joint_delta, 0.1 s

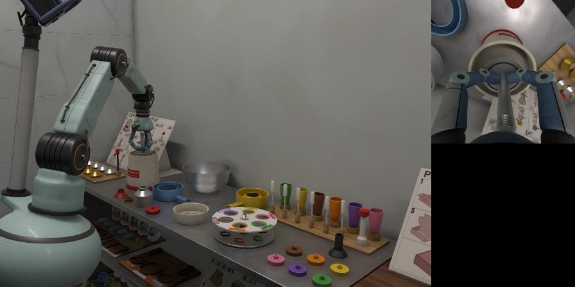R joints -34 30 80 -5 62 -58, 452 319 162, -2 1 -100, -7 100 2, 12, tips 0 -13 131, 12 6 133, -12 8 132. Torso joints 214. Base. Camera -540 -1193 567, 67 71 -20, 73 -69 1

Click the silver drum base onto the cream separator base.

R500502501500497604488t500506496i487496492m511494493 B500500500
